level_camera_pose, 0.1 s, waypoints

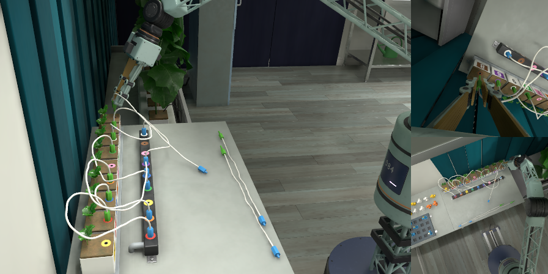R -301 608 1359, -43 87 -25, 49 -1 -87, 15. Base. Camera 1583, 2 49 87, 100 -4 0
R425652590457587475549499413015 B500500500

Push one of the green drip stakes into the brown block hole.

R425652590457587475550499413000
